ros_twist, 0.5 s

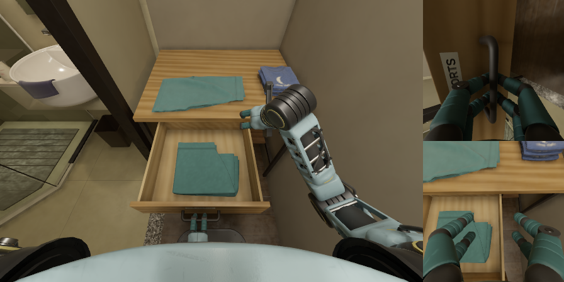R 471 -150 310, 58 0 -82, 0 -100 0, 65, tips 19 -41 131, 19 41 131, -19 41 131, -19 -41 131. L 217 44 46, 87 0 -50, -50 0 -87, 0, tips 19 3 129, 19 -5 130, -19 -4 130, -19 4 130. Base. Head 0 55. Camera 124 -1 694, 57 0 -82, 0 -100 0

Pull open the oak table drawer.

right_twist: {linear: {x: 0.000, y: 0.001, z: 0.000}, angular: {x: 0.00, y: 0.00, z: 0.00}}
right_gripper: {position: 0.066}
right_thumb: {thumb_x: 0.000, thumb_y: 0.000, thumb_z: 0.000}
right_index: {index_x: 0.000, index_y: 0.000, index_z: 0.000}
right_middle: {middle_x: 0.000, middle_y: 0.000, middle_z: 0.000}
right_ring: {ring_x: 0.000, ring_y: 0.000, ring_z: 0.000}
left_twist: {linear: {x: 0.000, y: 0.000, z: 0.000}, angular: {x: 0.00, y: 0.00, z: 0.00}}
left_gripper: {position: 0.033}
left_thumb: {thumb_x: 0.000, thumb_y: 0.062, thumb_z: 0.015}
left_index: {index_x: 0.000, index_y: -0.076, index_z: 0.025}
left_middle: {middle_x: 0.000, middle_y: -0.078, middle_z: 0.025}
left_ring: {ring_x: 0.000, ring_y: 0.076, ring_z: 0.025}
cmd_vel: {linear: {x: 0.000, y: 0.000}, angular: {z: 0.000}}
head: {pan: 0.00, tilt: 0.00}
